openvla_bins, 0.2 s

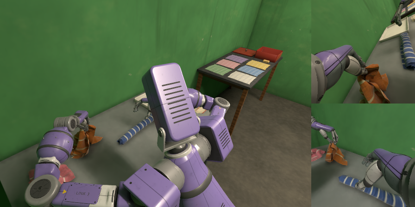R -89 61 1115, -46 85 25, -80 -52 30, 68, tips 15 5 125, 22 89 126, 4 89 125, -13 89 122. L -376 115 1011, -4 56 82, -5 82 -57, 0, tips 15 -37 126, 21 -50 125, 3 -50 125, -13 -47 122. Base. Camera 1702, 5 -83 -56

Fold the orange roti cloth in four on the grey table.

119 133 122 110 130 137 183 128 128 128 128 128 128 128 128 128 128 128 128 132 109 105 147 119 120 0 128 128 128 128 128 128 128 128 128 128 128 128 128 128 128
